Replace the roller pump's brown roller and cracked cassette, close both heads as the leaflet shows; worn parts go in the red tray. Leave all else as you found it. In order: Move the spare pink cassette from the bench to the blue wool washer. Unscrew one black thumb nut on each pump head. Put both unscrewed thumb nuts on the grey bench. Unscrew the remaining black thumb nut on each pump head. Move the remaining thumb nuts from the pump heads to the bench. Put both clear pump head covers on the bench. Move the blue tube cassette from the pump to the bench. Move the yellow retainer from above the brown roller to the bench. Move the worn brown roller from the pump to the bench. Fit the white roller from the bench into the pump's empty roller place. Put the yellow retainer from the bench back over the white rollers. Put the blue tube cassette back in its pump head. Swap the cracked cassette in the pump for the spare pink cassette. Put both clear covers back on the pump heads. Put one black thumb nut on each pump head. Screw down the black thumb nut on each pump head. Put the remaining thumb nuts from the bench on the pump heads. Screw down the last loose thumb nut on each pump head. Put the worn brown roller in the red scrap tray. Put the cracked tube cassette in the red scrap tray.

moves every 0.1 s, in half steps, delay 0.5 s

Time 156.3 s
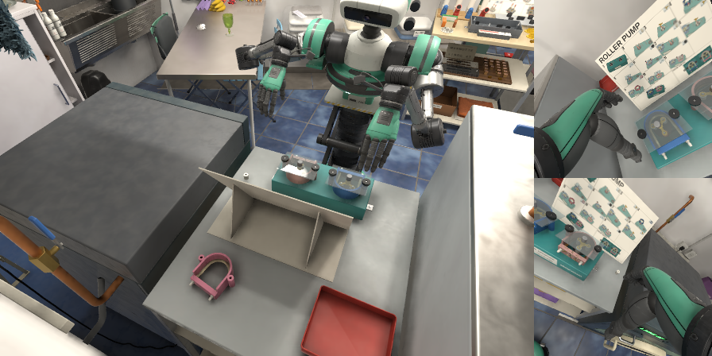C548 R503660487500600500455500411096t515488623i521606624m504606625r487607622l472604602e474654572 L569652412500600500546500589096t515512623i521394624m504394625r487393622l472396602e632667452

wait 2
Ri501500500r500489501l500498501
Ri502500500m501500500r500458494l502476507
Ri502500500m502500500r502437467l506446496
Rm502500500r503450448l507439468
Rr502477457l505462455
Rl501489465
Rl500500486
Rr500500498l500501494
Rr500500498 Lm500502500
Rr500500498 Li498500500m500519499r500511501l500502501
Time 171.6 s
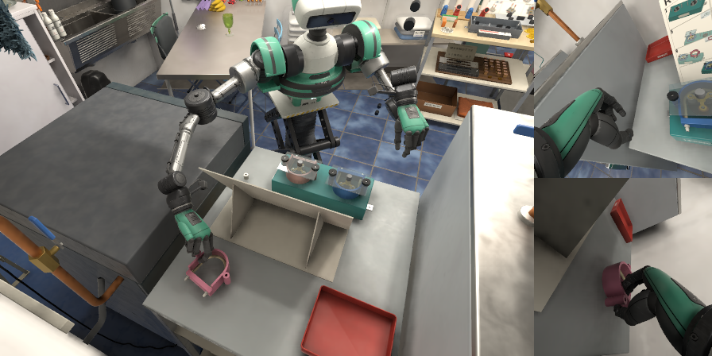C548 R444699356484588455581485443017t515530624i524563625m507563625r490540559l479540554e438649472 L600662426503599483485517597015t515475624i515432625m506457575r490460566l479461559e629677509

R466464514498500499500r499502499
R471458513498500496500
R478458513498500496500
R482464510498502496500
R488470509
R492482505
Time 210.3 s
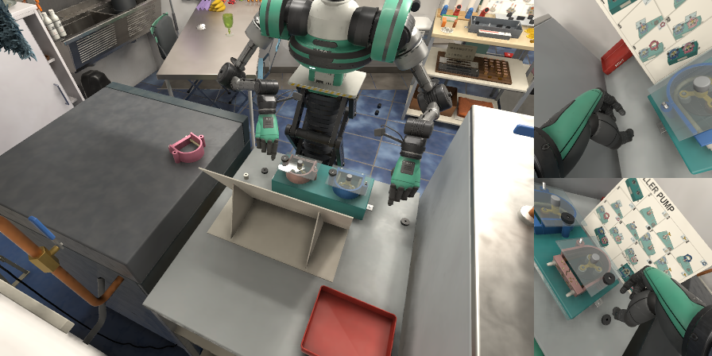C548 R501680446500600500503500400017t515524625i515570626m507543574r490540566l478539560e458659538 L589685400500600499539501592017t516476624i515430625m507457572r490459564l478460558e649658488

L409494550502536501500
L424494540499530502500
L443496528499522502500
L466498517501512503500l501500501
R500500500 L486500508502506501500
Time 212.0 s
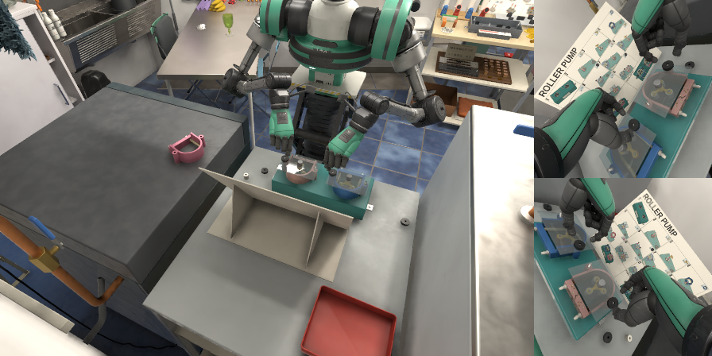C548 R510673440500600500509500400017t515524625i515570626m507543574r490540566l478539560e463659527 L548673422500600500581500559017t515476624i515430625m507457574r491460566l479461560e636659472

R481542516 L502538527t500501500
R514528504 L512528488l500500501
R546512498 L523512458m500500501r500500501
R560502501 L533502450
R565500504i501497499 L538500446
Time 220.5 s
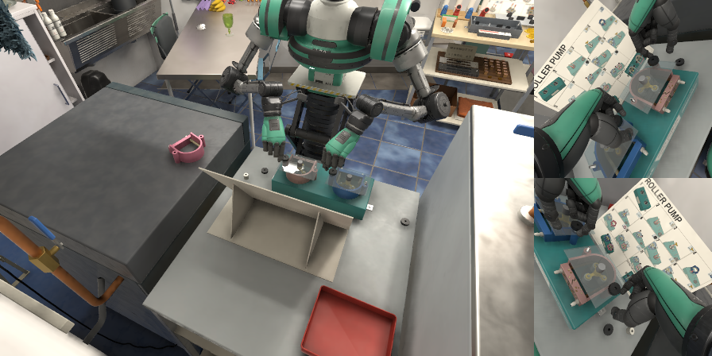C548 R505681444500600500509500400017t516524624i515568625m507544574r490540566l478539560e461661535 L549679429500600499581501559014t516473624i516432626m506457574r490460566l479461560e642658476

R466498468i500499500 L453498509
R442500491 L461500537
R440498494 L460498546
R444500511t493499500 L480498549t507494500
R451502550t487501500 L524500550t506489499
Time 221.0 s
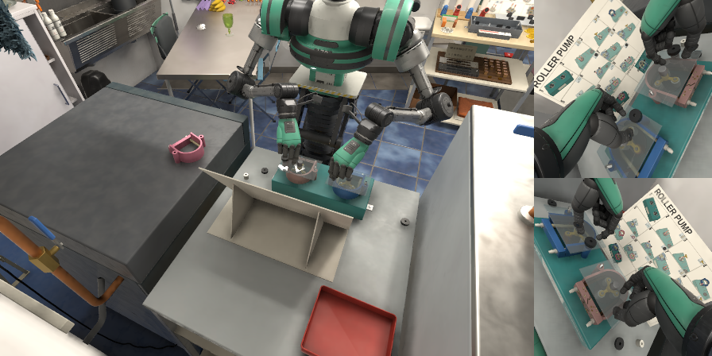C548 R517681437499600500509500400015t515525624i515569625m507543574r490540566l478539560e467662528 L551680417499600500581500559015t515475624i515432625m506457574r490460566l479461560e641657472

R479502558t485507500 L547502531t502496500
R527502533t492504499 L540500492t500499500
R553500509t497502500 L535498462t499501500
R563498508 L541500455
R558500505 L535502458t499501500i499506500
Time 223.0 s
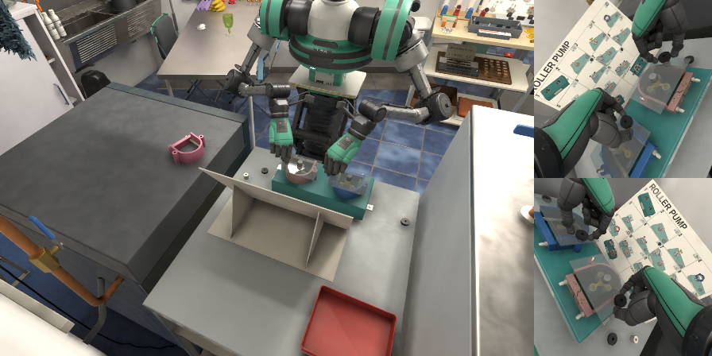C548 R510681440500600500509500400012t515528624i515566626m507544574r490540566l478539560e465661530 L549680423500600500581500559012t515473625i515434626m506457574r490460566l479461560e640657473

R500496500i501495499m500500497r500500497l500501498 L502494501m500500497r500500497l501500497
R500490500 L502490501m500500497r500499498l501499498
R500484500 L502484501
R495476504 L505474499500498500500
R484468511 L515466490500496500500
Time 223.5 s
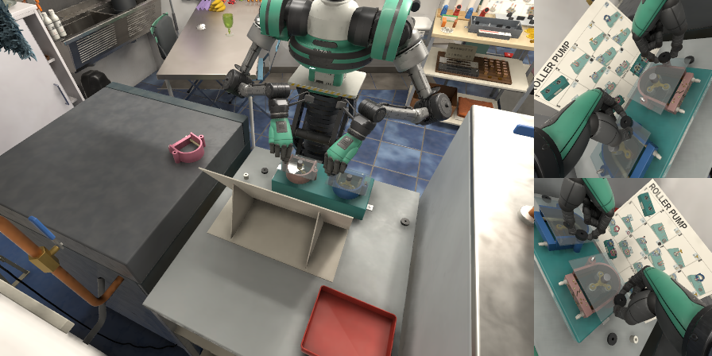C548 R510681439500600500509500400010t515529625i515564626m507544572r490540564l479539558e465661530 L548680423500600500581500559010t515472625i515436626m506457572r490460564l478461558e640657473

R464482520 L538470476500488500500
R443516533500502500500 L565484458500478500500
R430550542501504498500 L585498449500474500500
R431570540 L593504444500472500500e539484528
R435580538 L591512443500472500500
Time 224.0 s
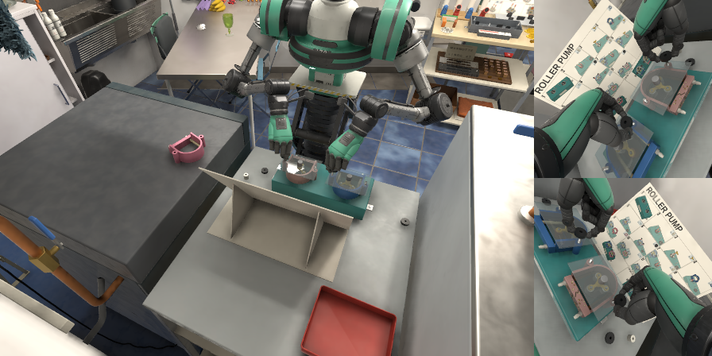C548 R509677440500600500509500400010t515529625i515564626m507544569r490540561l479540556e464661529 L549675422500600500580500560011t515472625i515436626m506457569r490459561l479460555e640656472

R434582535500502500500e472482577 L588524444500472500500
R439580531 L581542448500474500500
R446576528500502500500 L569566455499478497500
R460564523500502500500 L558582463499482497500
R478548513 L554590465498482499500
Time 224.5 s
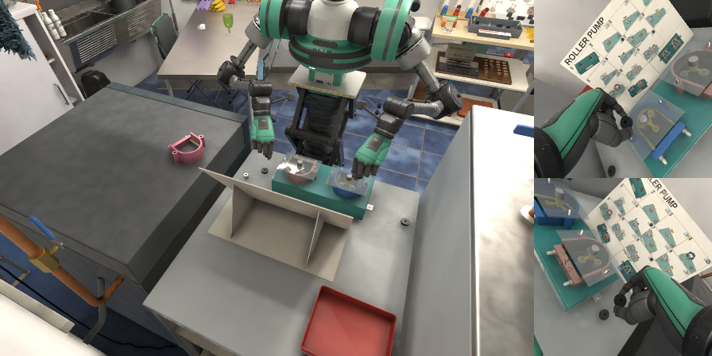C548 R494686449500600500507500400010t515529625i515564626m507544569r490540561l479540556e457659544 L569673410499600500566501575010t515472625i515436626m506457569r490459561l479460555e649652475

R493530503 L550588467500482500500
R500514500 L546584470500486500500
L532570478498490499500
L515552490t502495499i500504499
L504530498
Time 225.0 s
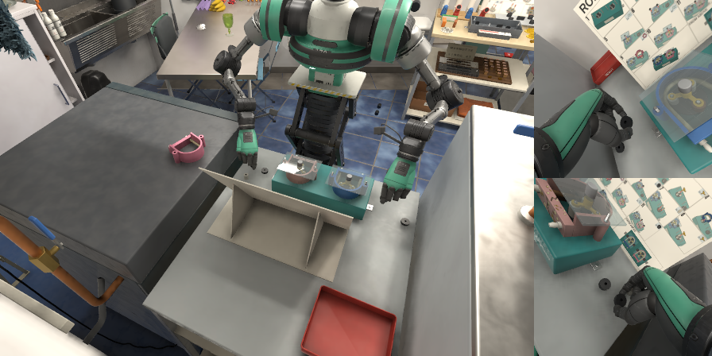C548 R480706457500600500506500400010t515529625i515564626m507544569r490540561l479540556e452656560 L587689398500600500549500587011t515472625i515436626m506457569r490459561l479460555e653652483

L499512502
hold
hold
L500500500
Rt500503499i500497499 Lt500498500i500502500
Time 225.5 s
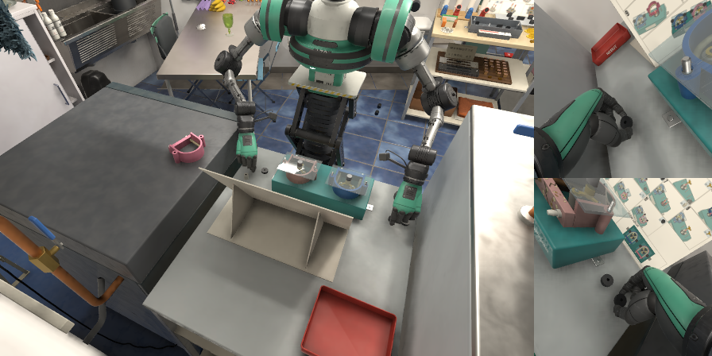C548 R480708457500600500506500400010t515529625i515564626m507544569r490540561l479540556e453656561 L596707392500600500541500591011t515472625i515436626m506457569r490459561l479460555e651656486

Rt500501500i500500501 Lt500501500i500501500
Rt500499500i500501500 Li500499500
Rt500498500i500502500 Lt500502500i500498500
Rt500497500i500502499 Lt500502500i500497500
Rt500497500i500503500 Lt500503500i500497500
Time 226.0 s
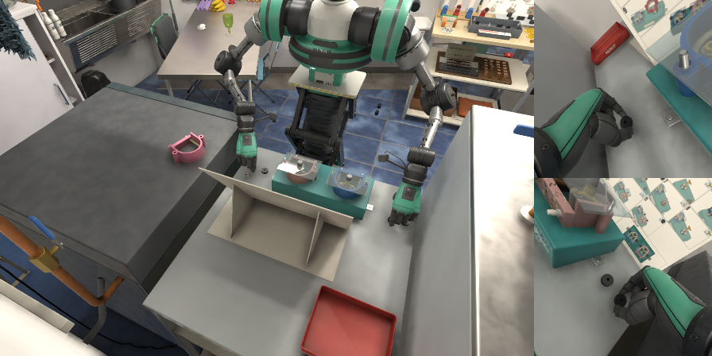C548 R480708457500600500506500400010t515529625i515564626m507544569r490540561l479540556e453656561 L596708393500600500541500591010t516472625i515436626m506457569r490459561l479460555e650657487

Ri500504500m500500502r500500502l500500501 Li500497500m500500502r500500502l500500501
Rl500500502 Ll500501502
Rt501499500m500500502r500500502 Lm500501503r500500502l500501503
Ri500500499m499500502r500500502l500500502 Lm500500502r500500502
Rm499500502r500500502 Lm500500502r500500502l500500502
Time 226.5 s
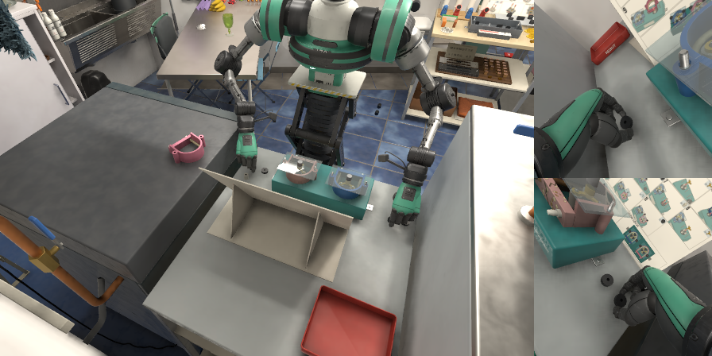C548 R480708457500600500506500400014t514526625i515567626m507544569r490540561l479540556e453656561 L596708393500600500541500591014t516474625i515433626m506457569r490459561l479460555e650657487

Rm500500502r500500502 Lm500499502r500500502
R503484499m500500502l501499501 L499486502
R507458497 L495460504
R522436487 L484438511500506500500m500500501
R544428478 L465428523500516500500
R561426469500498500500 L452426532500520500500
R565426467 L448426536502522501500
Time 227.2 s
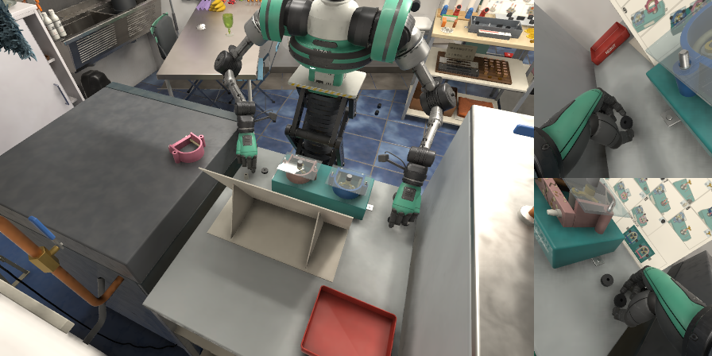C548 R480708457500600500506500400017t515524625i516570625m506544573r490540565l478540559e453656561 L596708393500600500541500591017t515476625i515430626m506457572r490459565l478461559e650657487

R565428467500498500500 L447426538502524501500
R567428466500498500500 L447428538500524500500
R571436464 L442436542500526500500
R576448460502498501500 L434448547502528501500
R580464457 L430464549503530499500
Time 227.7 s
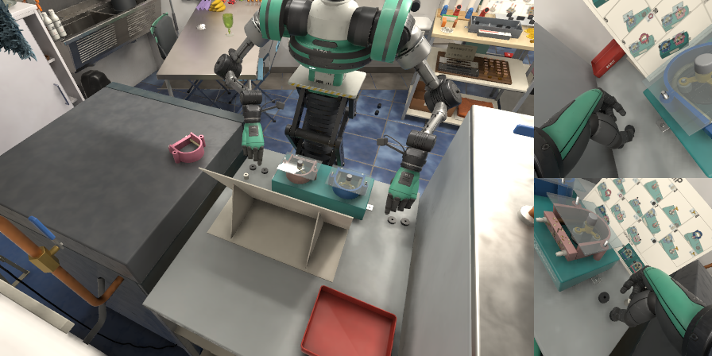C548 R488693452500600500506500400017t515524625i516570625m506543574r490540566l479539560e454658553 L590693397500600499549501587018t515476625i515430626m506457574r490459566l478461559e653653485

R581478456499498502500 L433480546500530500500
R570488463 L442488537500526500500
R552492473498498499500 L456494530502518501500
R530496485 L474496519502510501500
R512498496
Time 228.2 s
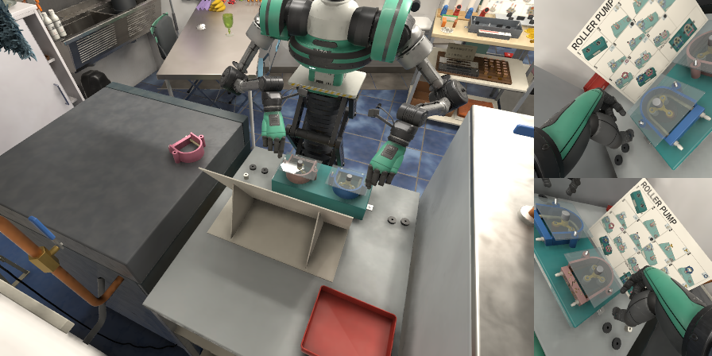C548 R506676442500600500507500400017t515524625i516570625m506543574r490540566l479539560e462660532 L574675408500600499567501574018t516476625i515430626m506457574r490459566l478461559e653650478

hold
hold
R500500500
R500510500t500501499 L500510500t500496499i500505499
R500530500t500505499i500497500m500500499r500500499l500500499 L500530500500502500500t500494499i501506499m500500498r500500498l501500498
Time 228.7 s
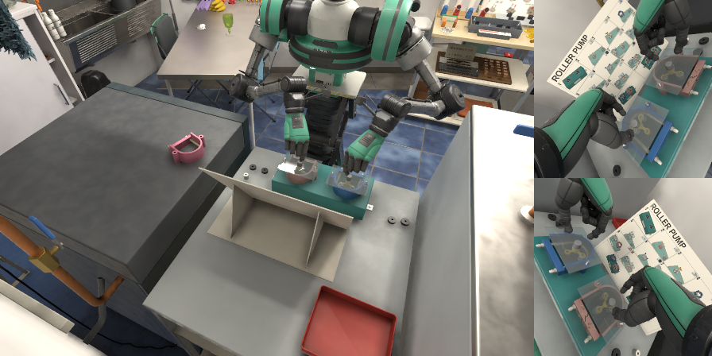C548 R522673434500600500509500400017t515524625i516570625m506543574r490540566l479539560e472660518 L561672417500600500581500559018t516476625i515430626m506457574r490459566l478461559e649650473

R500542500t500503500i500499500m500501500r500500501l500501500 L500540500t500497499i500503499m500499500r500501500l501500500
R500538500t500501500m500501500r499500500l500501500 L500536500t500497499i500503499m500500498r500500499l500500499
R500524500t500502500i500497500m500500499r500500498l500500499 L500524500t499501500i499498500m500500501r500500501l500500501
R500512500t500499500i500501500m500500501r500500499l500499500 L500512500
Rt500503500i500497500m500500499r500500499l500500499 Lr500500501
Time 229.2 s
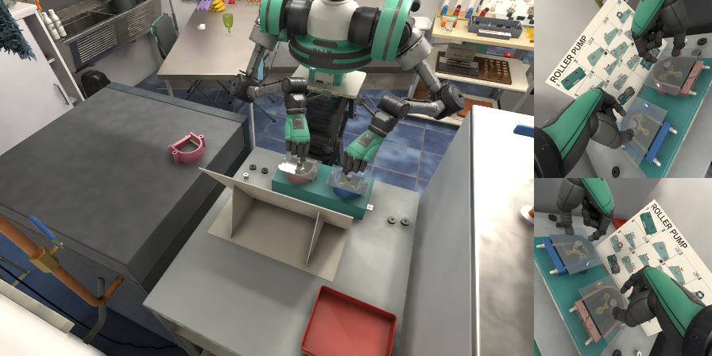C548 R523674434500600500509500400017t515525624i516570625m506543574r490540566l479539560e473660518 L561673417500600500581500559015t516474624i515433625m506457574r490459566l478461559e649650473

Rt500499500i500499500m500500501r500500501l500500501 Lt500501501
Rt500502500i500497500m500500499l501500500
Rt500503500i500497500m500500501r500500501l500500501 Lt500496500i500503500
Ri500496500 Lt500494500
Rt500503500i500496500 Li500503501
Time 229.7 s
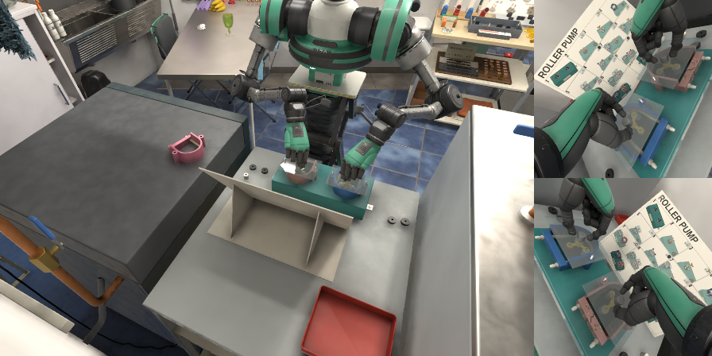C548 R523681434500600500509500400013t515528624i516568625m506544574r490540565l479539559e473662522 L561680417500600500581500558012t515472624i515434625m506457574r490460566l479461559e649652476

Rt500503500i500496500 Lt500496500i500504500
Rt500503500i500496500 Lt500496500i500505500
Rt500499500i500499500 Lt500500499
Rt500503499i500496499m500500499l501500499 Lt501496499i501505499
Rt500508497i501492497m500500497r500500497l501500497 Lt501492497i502509497m500500497r500500497l500500498
R500494500 L500494500t501490497i501508497l501500497
